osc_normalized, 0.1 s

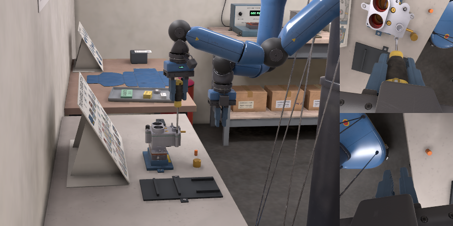R 388 -71 132, 0 -1 -100, 94 -33 0, 14. L 579 -50 258, 0 0 -100, -99 16 0, 31. Base. Camera 1401 1511 746, -43 -85 -30, -89 45 2

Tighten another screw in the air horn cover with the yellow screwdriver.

[0.000, 0.000, 0.000, 0.000, 0.000, 0.000, 0.69, -0.002, 0.000, 0.013, 0.001, 0.001, 0.036, 1.00, 0.000, 0.000, 0.000]
